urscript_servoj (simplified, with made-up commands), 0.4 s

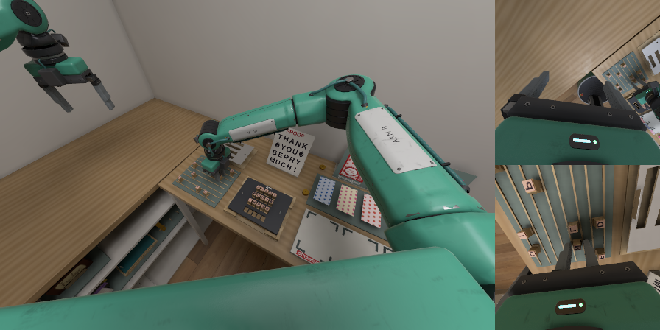R joints 95 8 -110 91 -85 70 28, 544 54 25, -1 0 -100, 80 -60 0, 25. L joints 116 53 -104 80 104 -100 27, 644 413 298, 0 0 -100, 0 -100 0, 110. Torso joints 640. Camera 133 -7 561, 64 -8 -76, -12 -99 0
right: servoj([1.6525, 0.1418, -1.9284, 1.5887, -1.4906, 1.2278, 0.4869])
right: rq_move(197)
left: servoj([2.0226, 0.9182, -1.8098, 1.3928, 1.8146, -1.7388, 0.4627])
left: rq_move(0)
set_torso([0.640])

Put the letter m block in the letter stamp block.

right: servoj([1.6552, 0.1409, -1.9314, 1.5947, -1.4989, 1.2252, 0.4960])
right: rq_move(234)
